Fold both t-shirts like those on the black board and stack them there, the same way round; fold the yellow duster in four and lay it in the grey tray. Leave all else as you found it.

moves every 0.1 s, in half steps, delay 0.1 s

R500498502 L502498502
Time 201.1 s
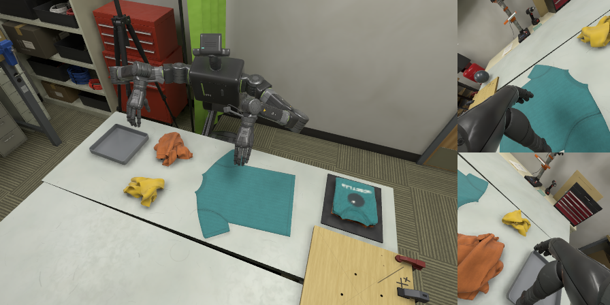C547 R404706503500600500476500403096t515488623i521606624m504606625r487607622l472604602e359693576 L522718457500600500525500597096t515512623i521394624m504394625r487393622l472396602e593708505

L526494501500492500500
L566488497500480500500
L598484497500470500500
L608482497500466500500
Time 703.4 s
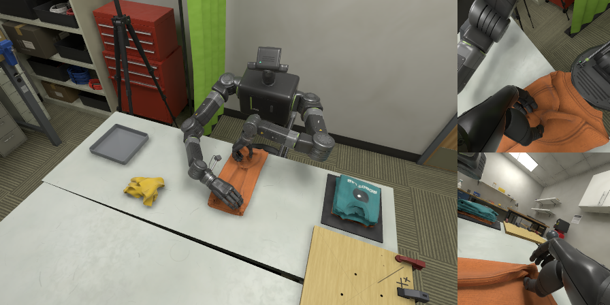C547 R520744410557579476553443437034t515522625i521571626m504572626r487572622l473573609e462729510 L532743476536592485588461472034t515478624i521429625m504429625r487428622l472426609e607694447

R508494498516500539500 L508498502511500527500
R506496498516500539500 L506498500511500527500e558526505
R506496498516500539500 L506498500511500527500
R506496498514500537500 L506498502511500527500
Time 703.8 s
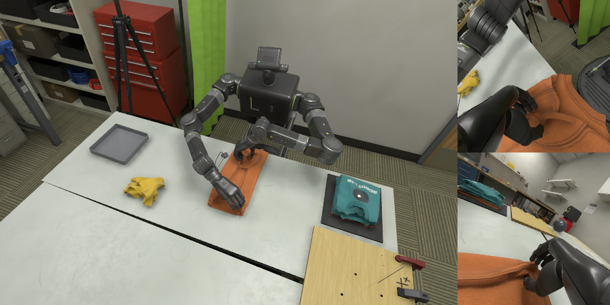C547 R520744410535592486564465432034t515522625i521571626m504572626r487572622l473573609e463716505 L532743476519598492593479470034t515478624i521429625m504429625r487428622l472426609e618700447

R506496498514500537500 L506500502511500525500
R500498498511500529500 L500500504509500518500
R494498502507500520500 L494502504505500512500
R490500504505500514500 L490502507504500510500
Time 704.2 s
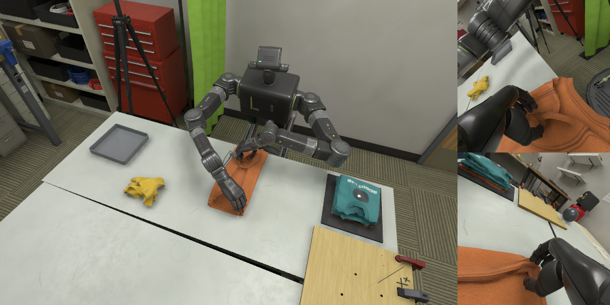C547 R520744409513599495570487430034t515522625i521571626m504572626r487572622l473573609e469706500 L532743476503600499595497469034t515478624i521429625m504429625r487428622l472426609e628705448

R490500504505500514500e512480491 L488502507504500510500
R492500504505500514500e514480491 L488502507504500510500
R492502504505500514500e514484493 L488504505504500510500
R492500504505500512500 L488502505504500510500
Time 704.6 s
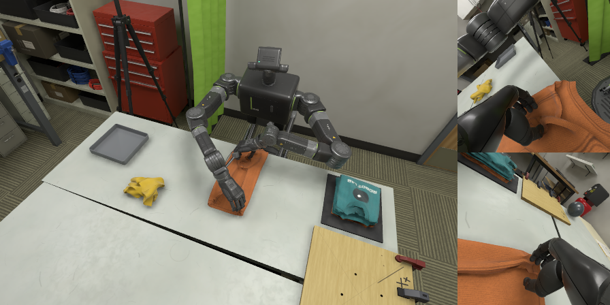C547 R518745410503600499571498429034t515522625i521571626m504572626r487572622l473573609e471702498 L530744477496600502595504469034t515478624i521429625m504429625r487428622l472426609e629708449

R492500506505500512500 L490502507504500508500
R492500506505500512500 L490502507504500508500
R490502504503500512500 L488502507504500508500
R488502505504500510500 L486502507504500506500
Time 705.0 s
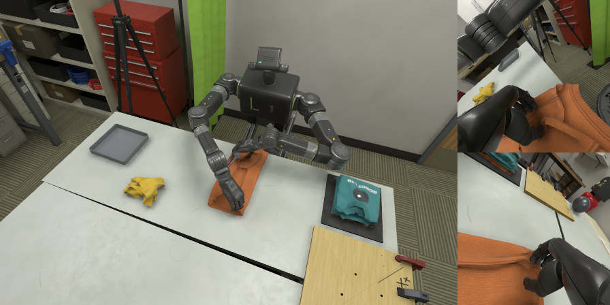C547 R516746410494600503570506429034t515522625i521571626m504572626r487572622l473573609e474700497 L528745478490599504594511469034t515478624i521429625m504429625r487428622l472426609e629711449

R486500507 L484500509502500504500
R482498509 L482500509
R482500509 L481500511
R482500507500500502500 L482500509
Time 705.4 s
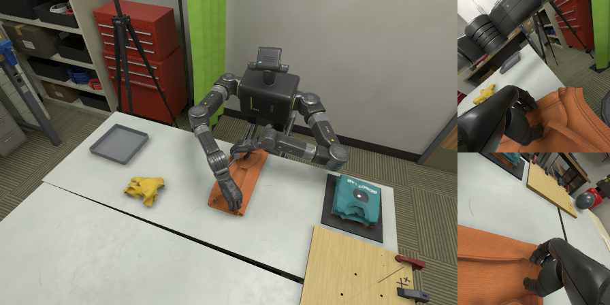C547 R513746411490599505570511429034t515522625i521571626m504572626r487572622l473573609e474699497 L525746480487599506594514469034t515478624i521429625m504429625r487428622l472426609e628713449

R482500507 L484498509
R482498507 L482498509
R484498509500500502500 L482500509500498502500
R484500507 L482500509e484498497
